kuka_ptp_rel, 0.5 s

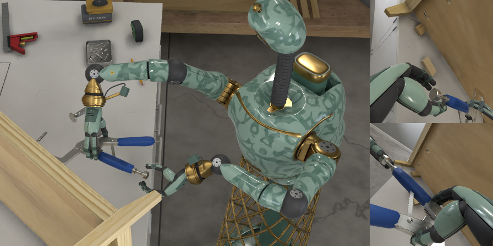R joints 136 6 -46 56 -111 82 110, 490 -269 159, -3 19 -98, 88 47 7, 68, tips 13 0 104, 18 81 106, 3 80 105. L joints 105 21 87 107 47 48 17, 464 -104 157, 34 -94 0, -65 -23 72, 36, tips 12 -15 105, 18 -64 105, 4 -64 105. Torso joints 648. Camera 1119 679 1450, -49 -48 -73, -72 70 2

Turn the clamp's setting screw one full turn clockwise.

R: PTP_REL {A1 -0.03, A2 0.04, A3 0.00, A4 -0.05, A5 0.00, A6 0.01, A7 0.00}
R: GRIP(53.2)
R: SET_thumb({thumb_x -1.6, thumb_y 0.2, thumb_z -0.1})
R: SET_middle({middle_x 0.9, middle_y -0.6, middle_z 0.0})
L: GRIP(17.9)
L: SET_thumb({thumb_x 0.2, thumb_y -8.0, thumb_z 0.0})
L: SET_index({index_x 0.0, index_y 8.9, index_z -0.3})
L: SET_middle({middle_x 0.0, middle_y 8.1, middle_z 0.0})
